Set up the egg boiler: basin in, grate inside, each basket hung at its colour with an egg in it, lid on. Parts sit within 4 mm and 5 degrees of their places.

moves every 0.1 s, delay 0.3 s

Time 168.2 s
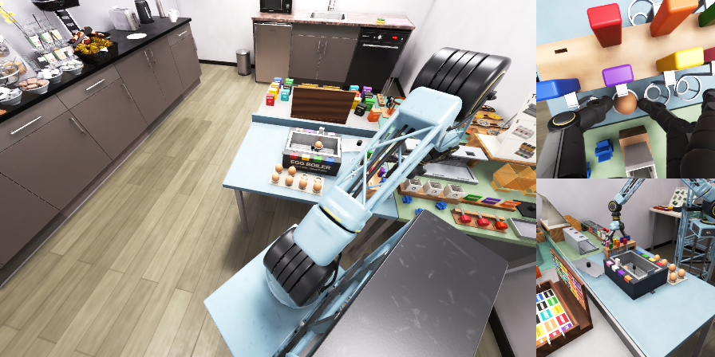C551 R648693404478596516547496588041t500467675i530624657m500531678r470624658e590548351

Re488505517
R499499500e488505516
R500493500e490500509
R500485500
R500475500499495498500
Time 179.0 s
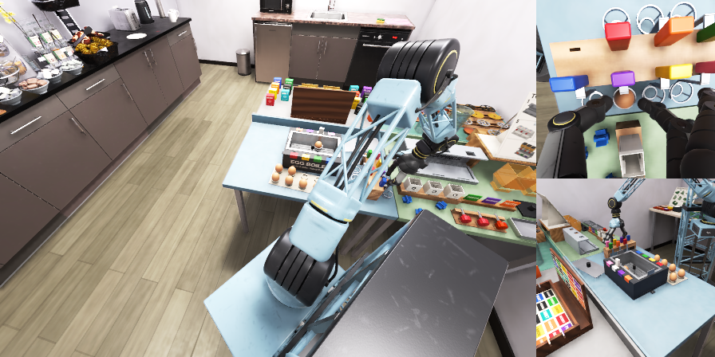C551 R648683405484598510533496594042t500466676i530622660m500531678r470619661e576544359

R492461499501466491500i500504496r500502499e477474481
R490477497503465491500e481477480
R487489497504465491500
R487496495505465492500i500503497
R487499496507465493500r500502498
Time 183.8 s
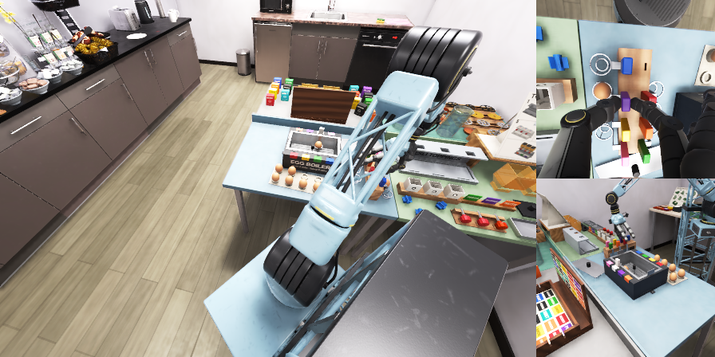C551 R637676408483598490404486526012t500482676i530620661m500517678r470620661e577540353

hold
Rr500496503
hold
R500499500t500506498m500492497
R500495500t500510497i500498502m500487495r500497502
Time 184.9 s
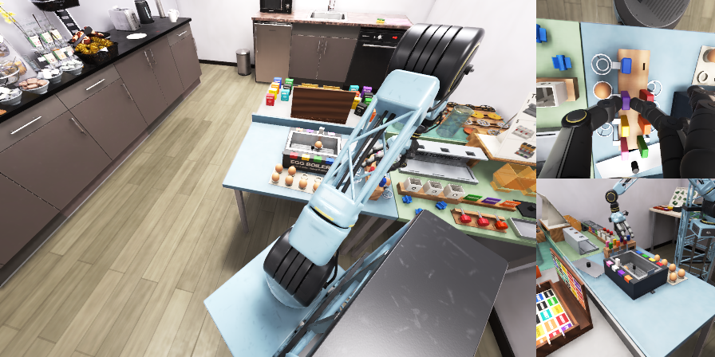C551 R637671407483598490404486526009t500483676i530603672m500516678r470603672e576538352

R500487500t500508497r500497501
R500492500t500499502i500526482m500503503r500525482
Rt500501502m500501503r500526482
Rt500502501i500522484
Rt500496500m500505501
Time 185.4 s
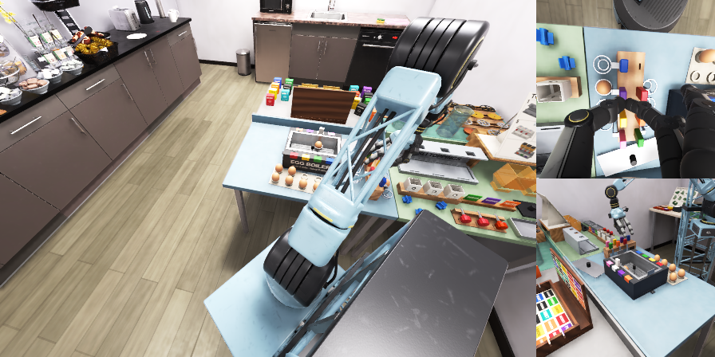C551 R637665408483598490404486526000t500488675i530603673m500508676r470602673e574536350

R500502500t500492500m500509500
R500505499t500489500m500511500
R500506499
R500505499m500505500
R500505500
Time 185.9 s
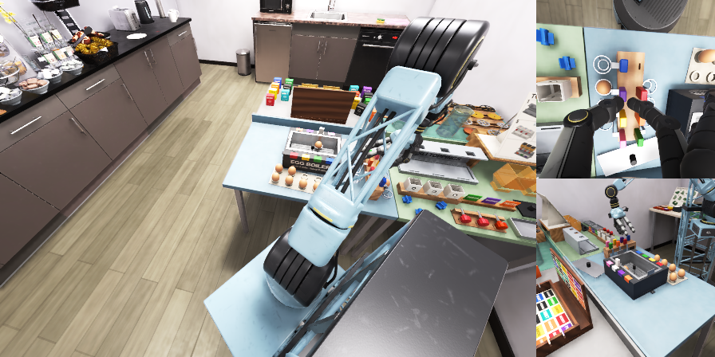C551 R637666408483598490404486526011t500482676i530624657m500516678r470624657e575536350

R500505500
R500505499
R500504499
R500503499
R500501500
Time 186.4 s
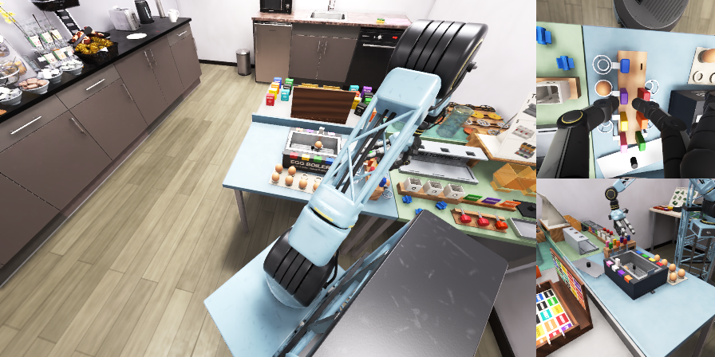C551 R637669407483598490404486526021t500477676i530624657m500521678r470624657e576537351

hold
hold
hold
R500506500500499500500
R500511500
R500514500
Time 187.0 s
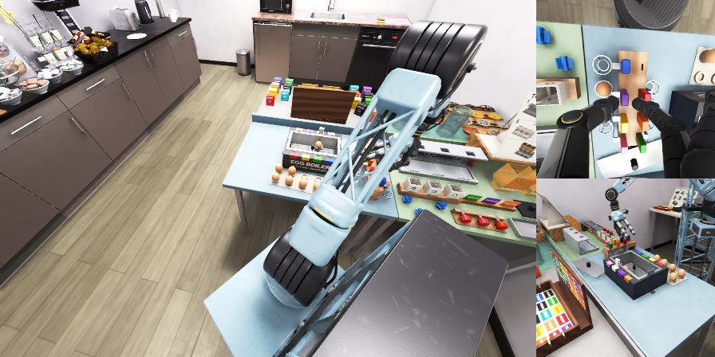C551 R637670407483598490404486526021t500477676i530624657m500521678r470624657e576537351

R500512500
R499507500
hold
hold
hold
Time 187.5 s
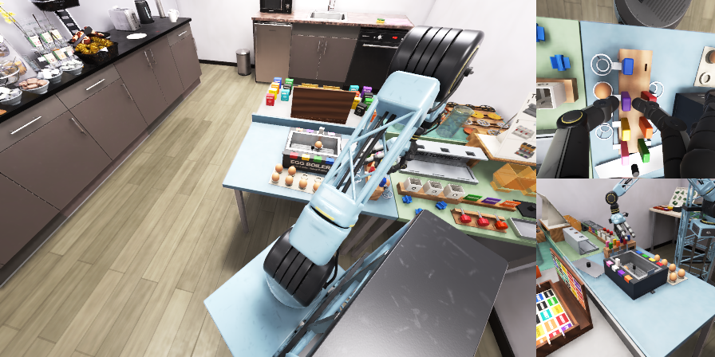C551 R637675407483598490404486525021t500477676i530624657m500521678r470624657e578540353

hold
Rt500504500m500496500
R499500500t500506500m500495500
Rm500495500
Rt500506500m500495500
Rt500502499m500498499
Rt500503499i500496503m500495498r500497503
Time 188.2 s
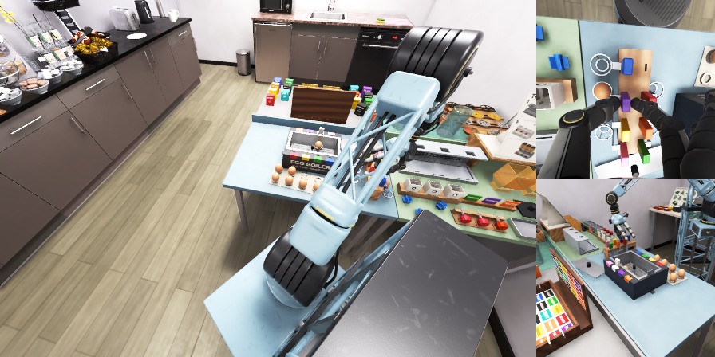C551 R637675407483598490404486525013t500481676i530624657m500517678r470624657e578540353

Rt500503498i500494505r500493506
Rt500505498i500493506m500493498
Ri500495504
Ri500494505m500494498r500495503
Ri500493505r500495503
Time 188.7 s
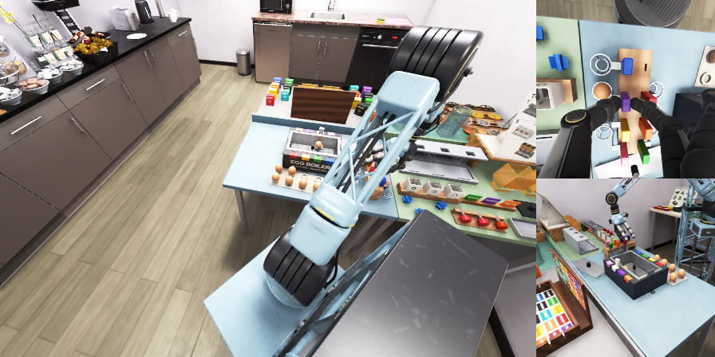C551 R637676407483598490404486525012t500482676i530619662m500517678r470618662e578540353

Rr500495504
hold
hold
R500499500t500508497m500489496
R500498500t500512495i500497502m500482492
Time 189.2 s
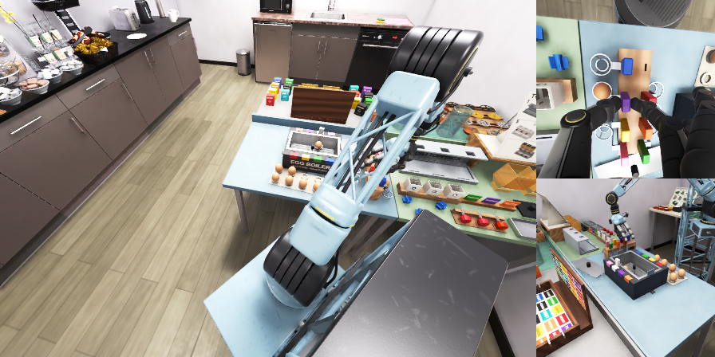C551 R637676407483598490404486525011t500482676i530611667m500517678r470613666e578540353

R500495500t500516494i500492505m500477490r500497502
R500492500i500492505r500495503
R500490500i500492505r500494504
R500489500i500492504r500494504
R500487500r500494503
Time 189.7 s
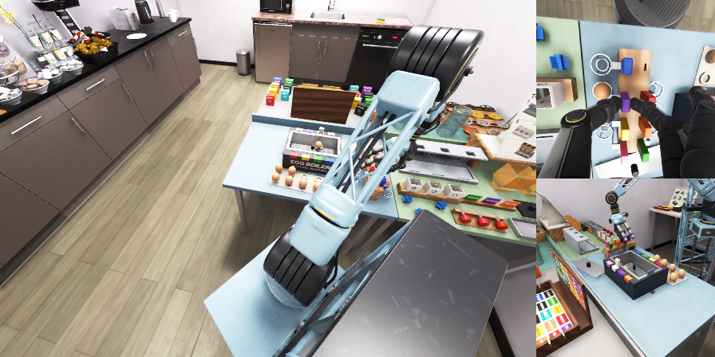C551 R637674407483598490404486525009t500483676i530605671m500516678r470610669e577539353

R499486500
R499485500i500496502
R500486499r500496502
R500491499r500494503
hold
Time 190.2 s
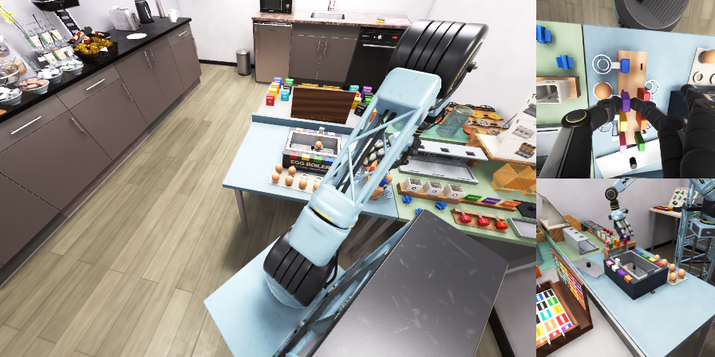C551 R637667408483598490404486525009t500483676i530597675m500516678r470602673e575536351

hold
hold
R500491500500502500500
R500481500500504500500
R500470500500506500500
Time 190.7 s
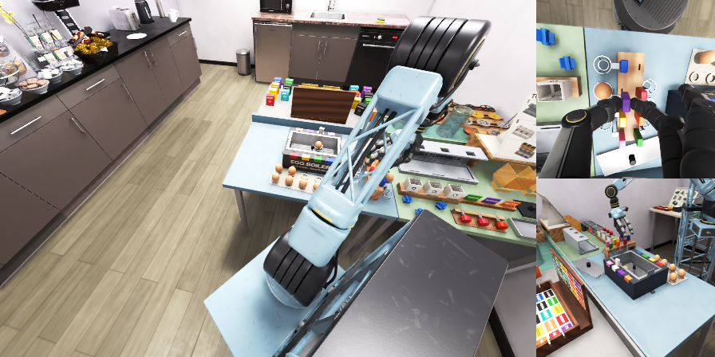C551 R637665407483598490404486525009t500483676i530595676m500516678r470596676e575536350

R499463500500509500500
R495453505499514500500
R488449511499518500500
R474457525500521499500
R461471537500523500500
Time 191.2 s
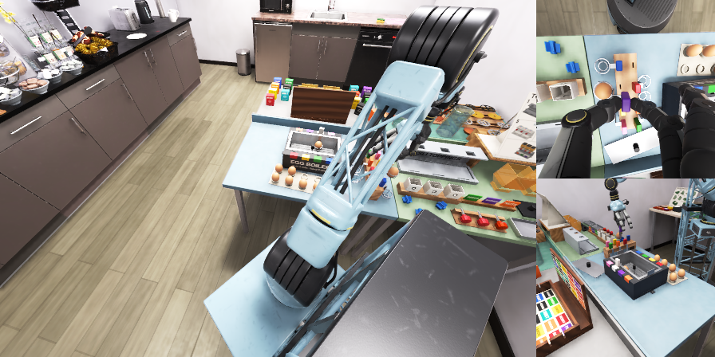C551 R635645409482598493411486543009t500483676i530595676m500516678r470596676e570530346

R453486545500524500500
R452496547500523500500
R451499547500522500500
R450500547500522500500
R450500547500522500500
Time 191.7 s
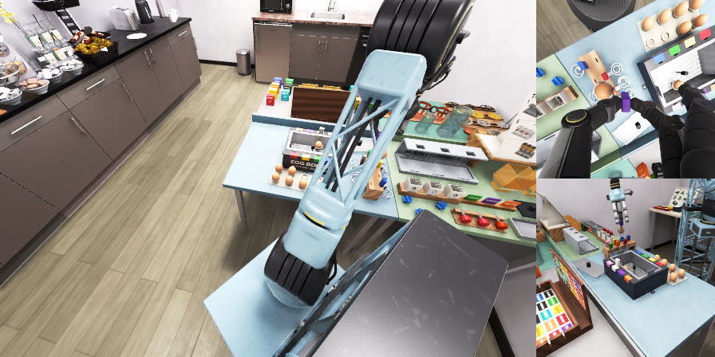C551 R616635428482598500433487573009t500483676i530595676m500516678r470596676e557525347

R450499547500522500500
R451499548500522500500e486504511
R450500548500522500500e494505509
R451500547501522500500e499506509
R450500547501522500500e498508512
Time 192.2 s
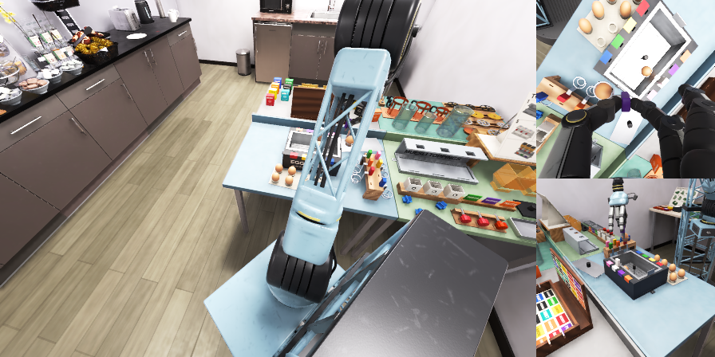C551 R589635454484598506469489594009t500483676i530595676m500516678r470596676e546527356

R452503546501522500500e499511515
R455510543500522500500e502515518
R469527530500520500500e505515517
R484543515501516500500e504514515
R495547506501509500500
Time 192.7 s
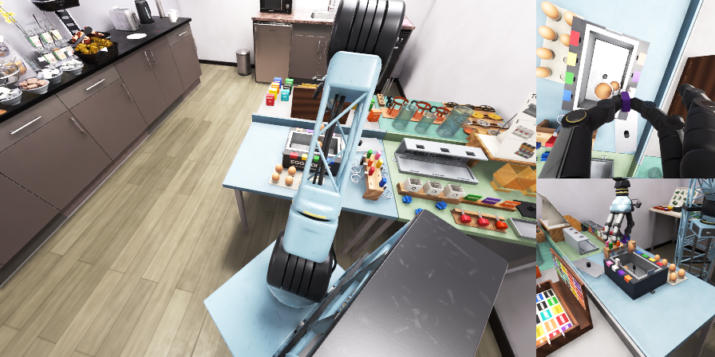C551 R563637479488599511509490599009t500483676i530595676m500516678r470596676e544533364

R500541502e508512510
R502530500
R503520500
R500511500
hold
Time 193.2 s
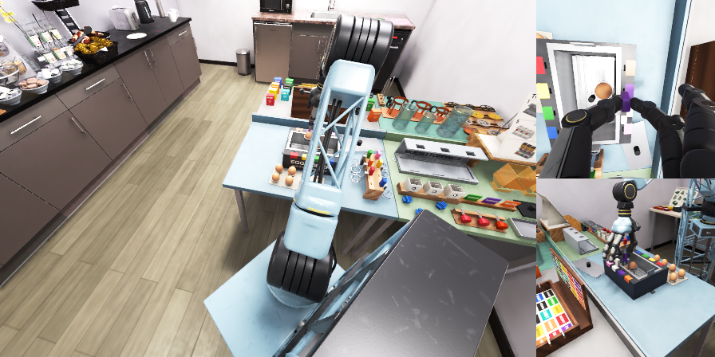C551 R559659483490599513524489596009t500483676i530595676m500516678r470596676e547540371

hold
hold
hold
hold
R500502501500500501500
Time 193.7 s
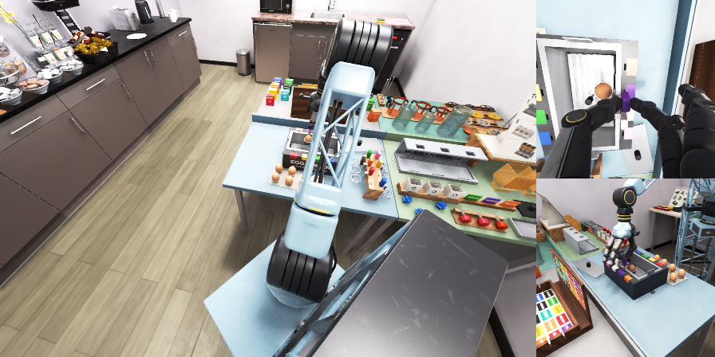C551 R559661483490599514524489596009t500483676i530595676m500516678r470596676e547541372

R501504502499501501500
R502506501
R501505500
R500503500
hold
hold
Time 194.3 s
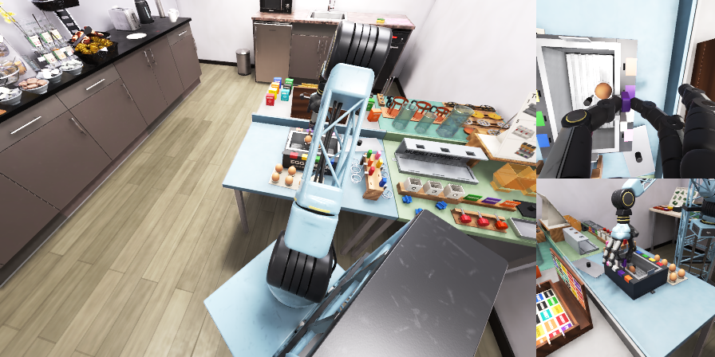C551 R560663484490599513525490596009t500483676i530595676m500516678r470596676e548543373

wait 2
R500502500
R500503499
R500504499
R500504500
R500504500
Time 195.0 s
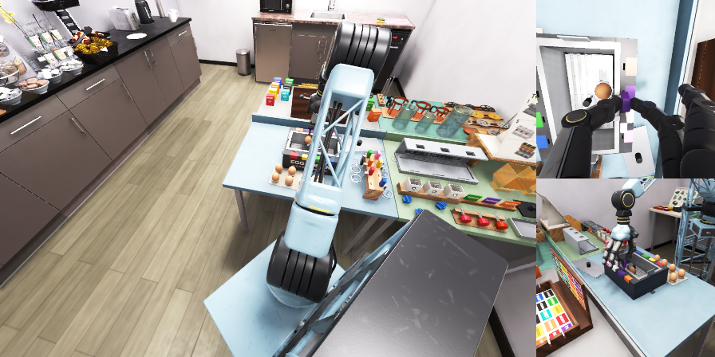C551 R560664484490599513525490596009t500483676i530595676m500516678r470596676e548543374

R500504500
R500503500
R500504500
R500504500
R500504500
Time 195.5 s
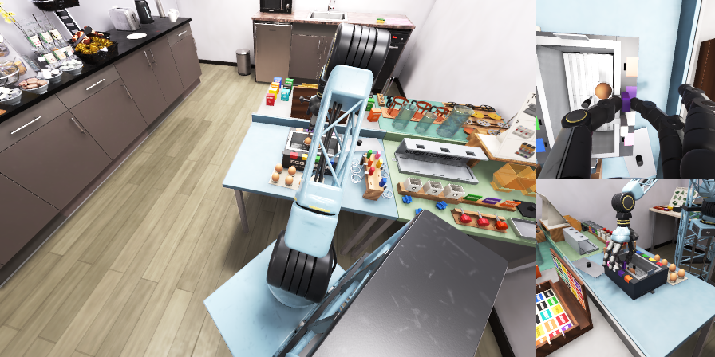C551 R560666484490599513525490596009t500483676i530595676m500516678r470596676e548544375

R500503500
R499504500
R499503499
R500502499
R500501500
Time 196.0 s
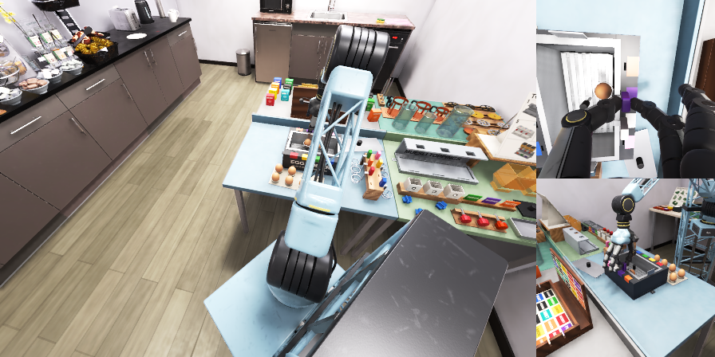C551 R560669484490599513525490596009t500483676i530595676m500516678r470596676e549545375

R500501500
hold
hold
hold
Rt500508497m500488496r500499500
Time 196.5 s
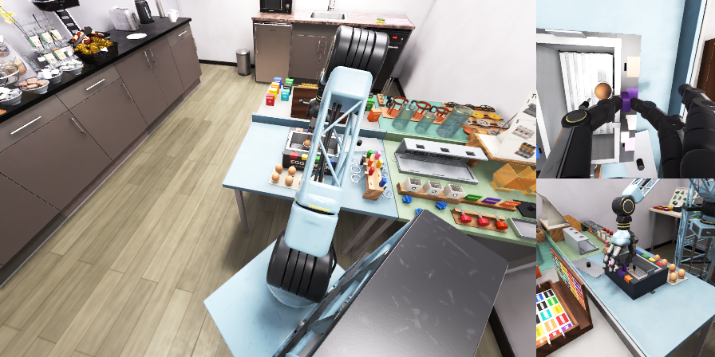C551 R560670484490599513525490596009t500483676i530595676m500516678r470596676e549545376

Rt500499500m500499500r500499500
Rm500501500r500501500
Rt500499500r500501500
R500501500m500501500
Rt500499500
Rt500496500m500503500
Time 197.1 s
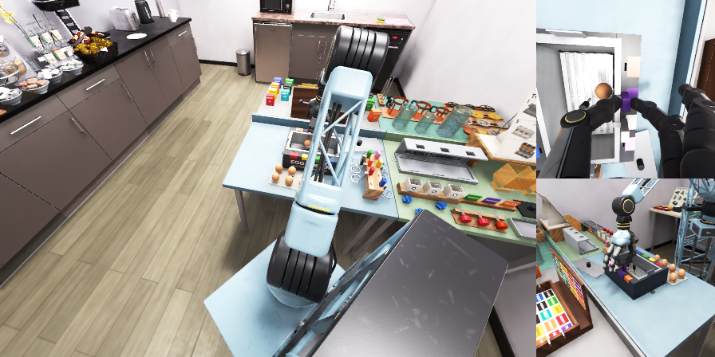C551 R560670484490599513525490596013t500481676i530595676m500518678r470596676e549545376

Rm500504499
Rm500502499
Ri500513493m500501500r500513493
Ri500519489r500520488
Ri500520488r500520487
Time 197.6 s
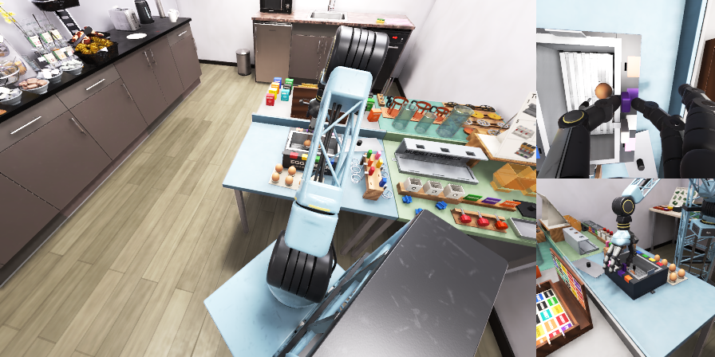C551 R560670484490599513525490596020t500478676i530595676m500521678r470596676e549546376

Ri500517488r500514490
Ri500512491r500511491
Ri500508493
R500494500t500497499i500505496m500503500r500505496
R500485500t500494499m500506500
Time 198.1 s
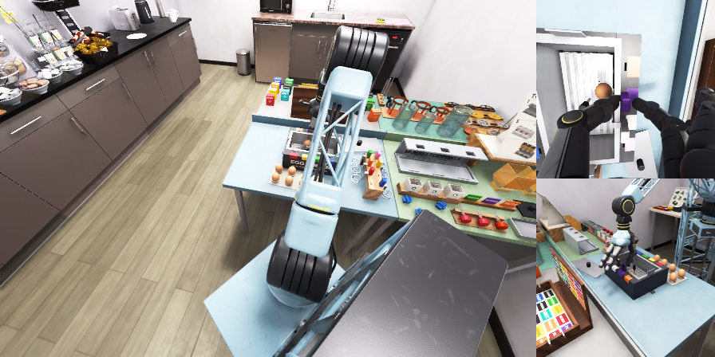C551 R560670484490599513525490596021t500477676i530620661m500521678r470620661e549546376

R495475494500497501500t500490500m500509500r500501499
R487469485499492501500t500489500m500510500
R476472473499485502500
R466484461499477503500
R460494453498472503500m500502500
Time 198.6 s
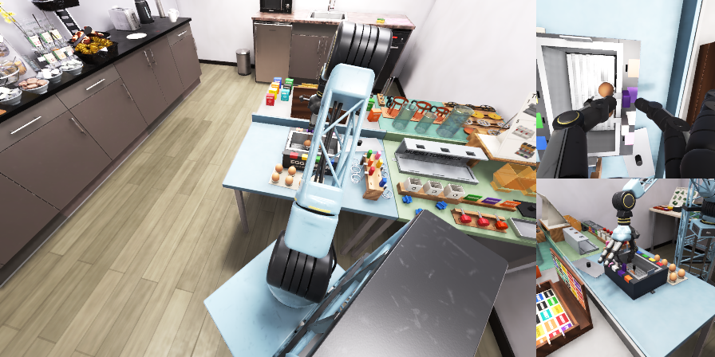C551 R556659480488599511517491598039t500468676i530625657m500530678r470624657e548541371

R457499451497470503500e502482477
R456503452496469503500
R457509453496470503500
R458518455496473503500
R461530458496477502500
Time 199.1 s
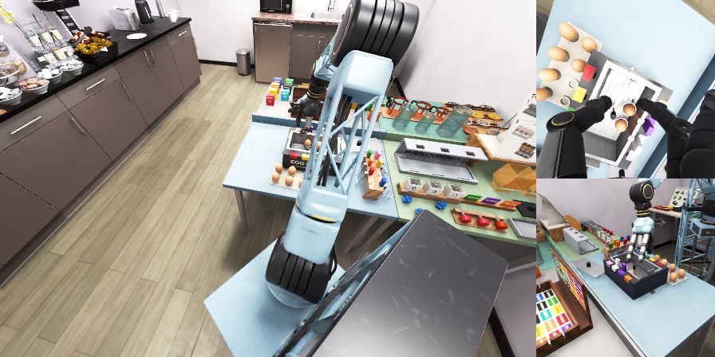C551 R536657457480598501471493595046t500464676i530625657m500533678r470624657e547529358

R467538464497481501500
R473542471498486501500
R480536478498490501500
R487527484499494501500
R492515491499497500500
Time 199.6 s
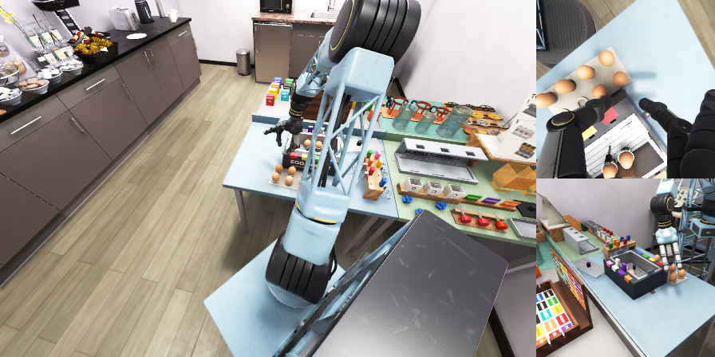C551 R517675435480597487434496575046t500464676i530625657m500533678r470624657e545529359

R497506496500499500500
R499501500
hold
hold
hold
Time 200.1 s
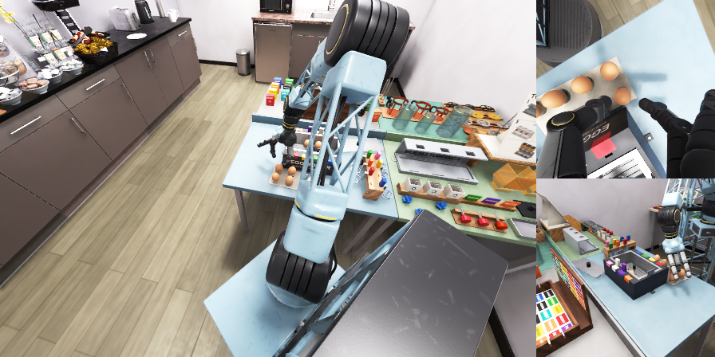C551 R514681432480597486431496572046t500464676i530625657m500533678r470624657e545532362

hold
R501508499
R502516498
R502521498
R501520499e507511511
R500519499e506511510
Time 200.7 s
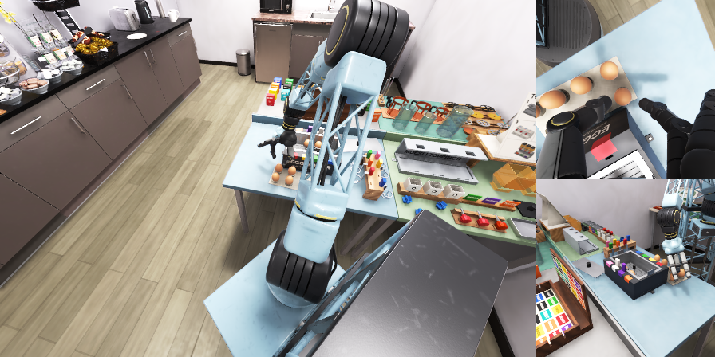C551 R514685431480597486431497572046t500464676i530625657m500533678r470624657e545533363

R501516500500500500500
R500509499
hold
hold
hold
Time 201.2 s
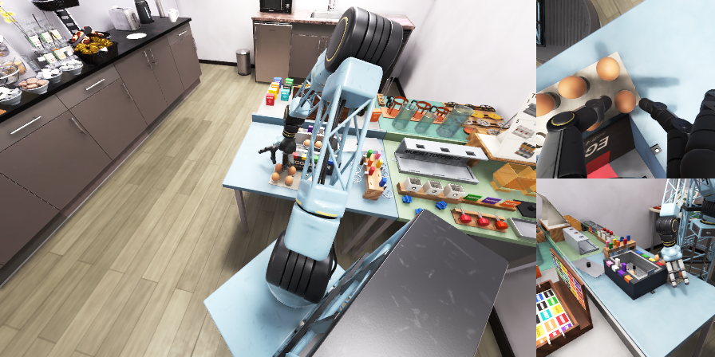C551 R514693431480597485431497572046t500464676i530625657m500533678r470624657e548538368

hold
Rt500503500m500496500
Rt500505500m500495500
R500500501m500495500
Rt500505500m500495500
Rt500505500m500495500
Rt500505500m500495500
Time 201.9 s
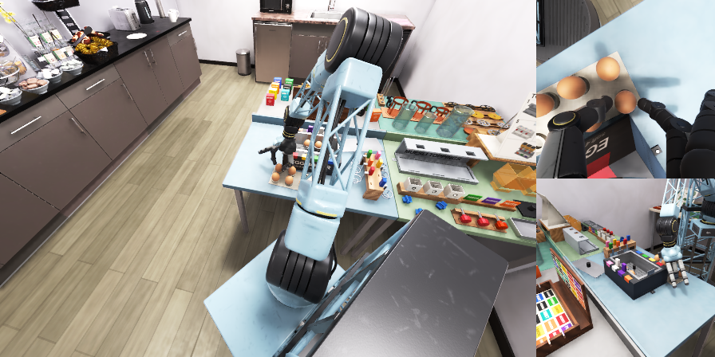C551 R514693431480597486431497572038t500468676i530625657m500529678r470624657e548538368

Rt500501500m500499500
Rt500502499m500495498r500499501
Rt500505498i500496503m500490497r500494505
Rt500508498i500492507m500487496r500493506
Rr500492506
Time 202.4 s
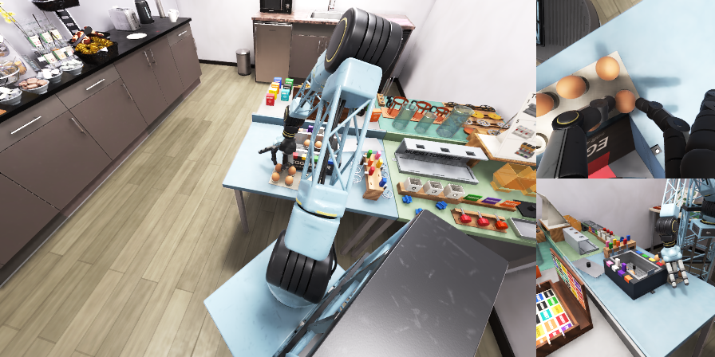C551 R514693431480597486431497572032t500471676i530625657m500526678r470624657e548538368

Rt500508498i500492506r500492506
Ri500492506r500492506
Ri500492506r500492505
Ri500492505r500492505
R500495500r500492505
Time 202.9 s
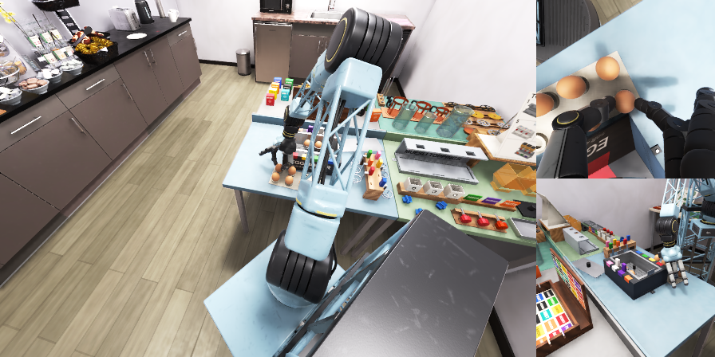C551 R514693431480597486431497572029t500472676i530614666m500525678r470614666e548538368

R500486500i500497502r500492505
R500472499500501500500t500506498i500496502m500493498r500492505
R500458499500502500500t500503500i500498501r500496502
R503446500500503500500t500502500i500501499m500498500r500500499
R508441500500504500500t500497502i500521484m500505503r500525483
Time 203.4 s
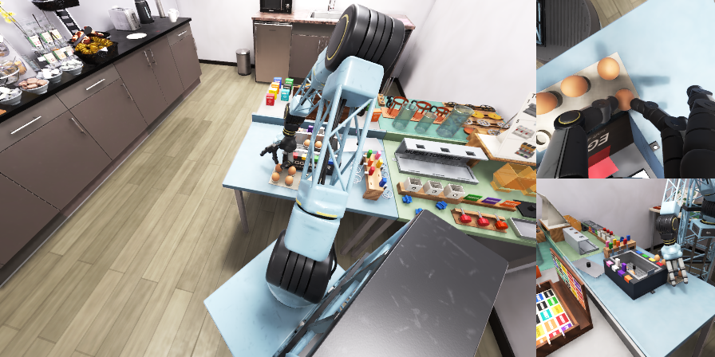C551 R514684431480597486432496573014t500478674i530605672m500515675r470600674e547534364

R508461500499503500500t500500502m500502503
Rt500502501m500500502
Rm500497501
Rt500505500m500495500
Rt500504500m500495500
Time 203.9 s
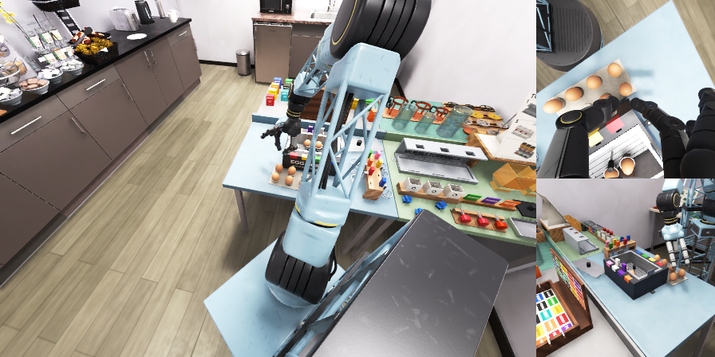C551 R517665431480597487435497576015t500479676i530623658m500517678r470624658e544524351

R500500500t500504500m500495500
Rt500504500m500495500
Rt500504500m500495500
Rt500499500m500504500
R499504500t500494500m500509500
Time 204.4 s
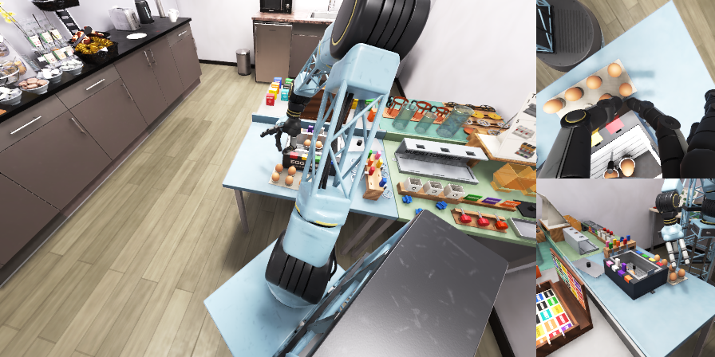C551 R517665431480597486435497576003t500484676i530624657m500510678r470624657e544525352

R498508500500499500500t500490500m500513500
R498510500t500489500m500513500
R499510500500499500500t500488500m500512500
R498512499501499500500t500488500m500512500
R497515500501498500500t500490500m500510500
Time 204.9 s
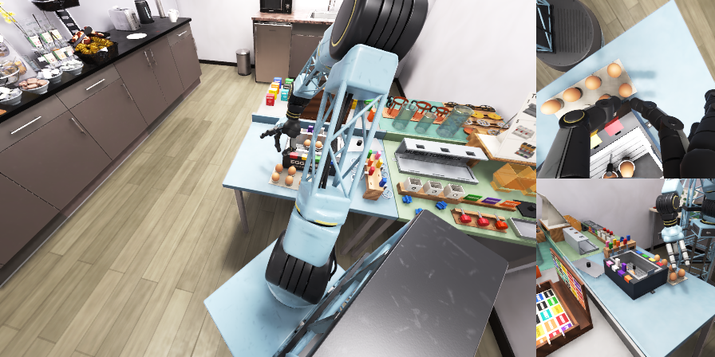C551 R516668431480597486435497576020t500477676i530624657m500520678r470624657e545526354

R497517500500498500500m500506500
R498517500
R498513500500499500500
R498510500
R499508500500499500500
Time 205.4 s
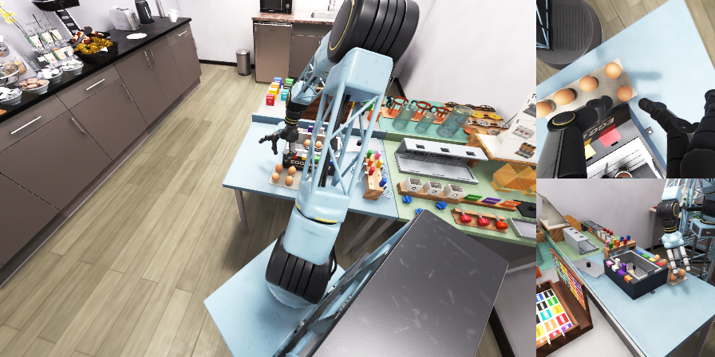C551 R515677431480597486432497574045t500465676i530624657m500533678r470624657e545529359

R499507500
R499505500501499500500
hold
R500500499500500500500
hold
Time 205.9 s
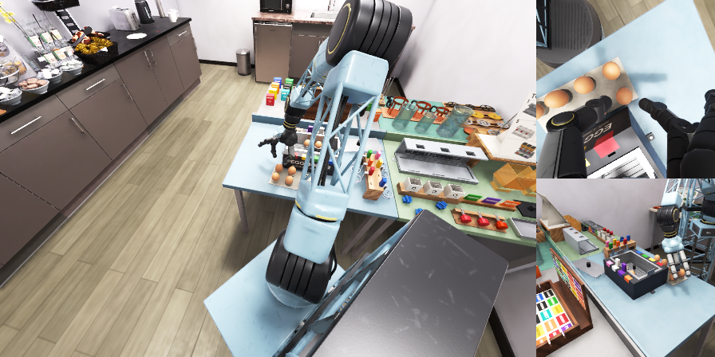C551 R514680431480597486431497572045t500464676i530624657m500533678r470624657e546531361

hold
R500508499
R501516499
R501522500
R500521500
R500519499
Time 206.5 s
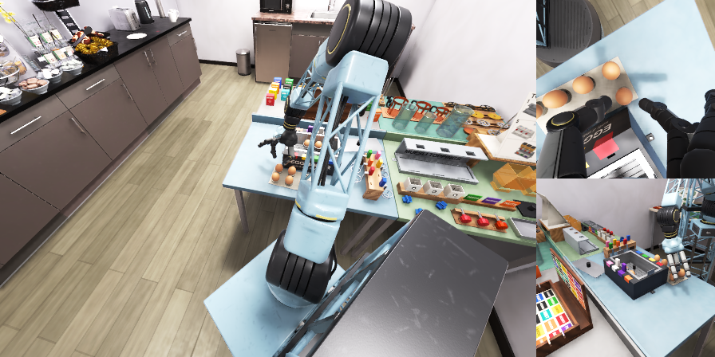C551 R515684431480597486431497572045t500464676i530624657m500533678r470624657e546533363

R500516500
R501509499
R500503500
hold
R500500500
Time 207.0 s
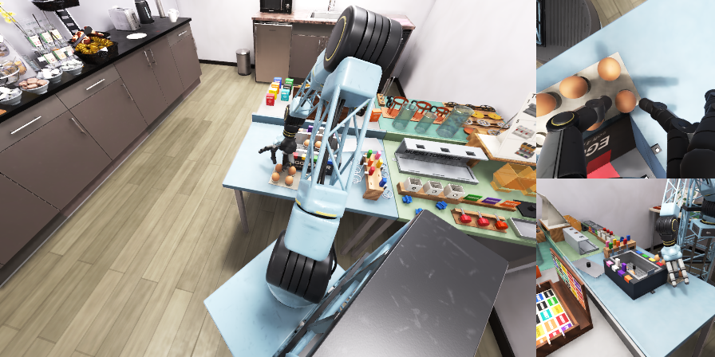C551 R515693431480597485431497572045t500464676i530624657m500533678r470624657e547538368

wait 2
Rt500501500m500498500
R500500501t500505500m500495500
hold
Rt500505500m500495500
R500499500t500505500m500495500
